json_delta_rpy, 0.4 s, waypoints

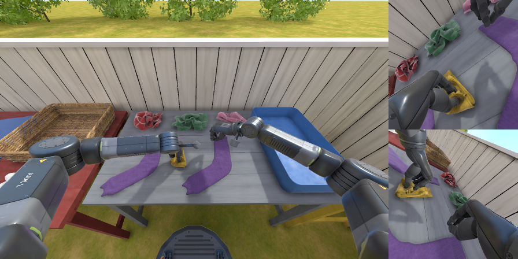R 538 -104 866, 15 19 -97, 60 76 24, 0, tips 14 43 123, 22 51 126, 4 50 125, -13 51 122, -27 53 110. L 458 76 809, -17 1 -99, -99 0 17, 3, tips 15 -34 125, 21 -53 126, 7 -51 127, -12 -48 122, -27 -49 109. Base. Head 0 43. Camera 95 -1 1386, 70 0 -71, 0 -100 0

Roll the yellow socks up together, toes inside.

{"right": {"position": {"x": 0.0, "y": 0.1, "z": 0.1}, "grip": 0.01, "thumb": {"thumb_x": 0.8, "thumb_y": 1.5, "thumb_z": -0.4}, "index": {"index_x": -0.3, "index_y": -2.0, "index_z": -0.5}, "middle": {"middle_x": -0.5, "middle_y": -0.5, "middle_z": 0.1}, "ring": {"ring_x": 0.0, "ring_y": 0.1, "ring_z": 0.0}, "little": {"little_x": 0.1, "little_y": 0.1, "little_z": 0.0}}, "left": {"position": {"x": -2.1, "y": -0.4, "z": -1.9}, "rotation": {"roll": -0.5, "pitch": -1.7, "yaw": -0.3}, "grip": 0.00, "thumb": {"thumb_x": 3.0, "thumb_y": -25.5, "thumb_z": -11.5}, "index": {"index_x": -0.5, "index_y": 9.5, "index_z": -5.0}, "middle": {"middle_x": -2.0, "middle_y": 5.0, "middle_z": -5.0}, "ring": {"ring_x": -1.0, "ring_y": -6.5, "ring_z": 0.5}, "little": {"little_x": -2.0, "little_y": -6.5, "little_z": 1.0}}, "base": {"forward": 0.1, "left": 0.0, "turn_left": 0.0}}
